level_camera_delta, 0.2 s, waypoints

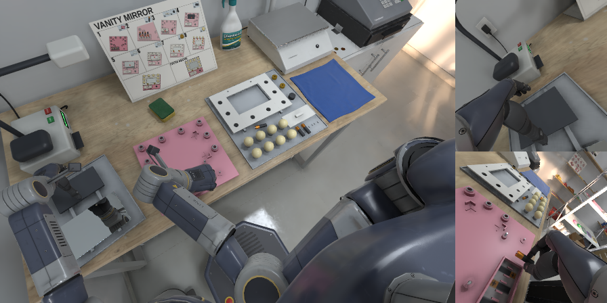R -58 662 211, 1 100 1, 87 -1 49, 2, tips 15 34 125, 16 57 126, 7 45 63, -10 43 56, -22 41 51. L -484 671 207, 1 100 0, 64 0 -77, 96, tips 15 12 123, 21 -106 124, 4 -106 125, -13 -107 122, -28 -104 102. Base. Camera 1611, 3 90 44, 100 -3 0

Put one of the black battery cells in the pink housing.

R460500490499500501498t502516495i503485494m500500500r500499500l501499501 L501500500500500500500 B500500500
